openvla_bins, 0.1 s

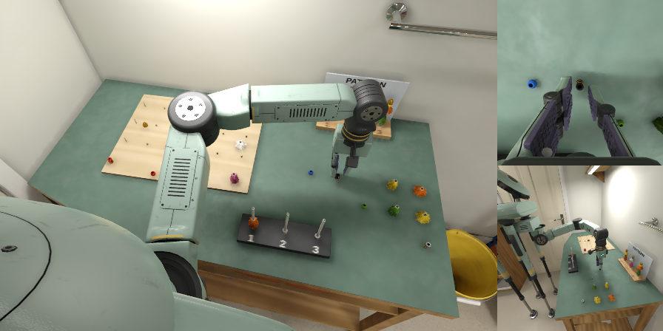R 254 9 830, 2 57 82, 97 17 -15, 22. Base. Camera 738, -2 -57 -82

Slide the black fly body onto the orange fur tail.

128 132 134 128 128 128 46 128 128 128
